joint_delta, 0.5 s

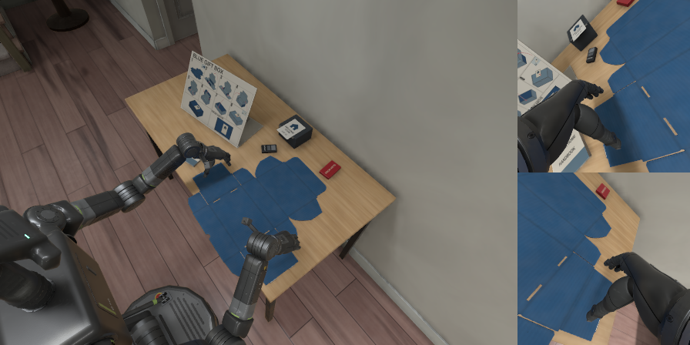R joints 46 13 -27 90 16 -94 26, 577 -142 69, -10 -1 -99, 99 0 -10, 96, tips 15 -12 123, 21 106 124, 4 106 125, -13 107 122, -28 104 102. L joints 44 22 -12 84 23 -89 9, 596 289 69, -11 0 -99, -99 0 11, 96, tips 15 12 123, 21 -106 124, 4 -106 125, -13 -107 122, -28 -104 102. Torso joints 264. Base. Camera 310 -396 1091, 33 45 -83, 79 -61 -1

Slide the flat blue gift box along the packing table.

R497499492457498547497500t500500500i500500500m500500500r500500500l500500500 L500489493454491545491500 B500500500
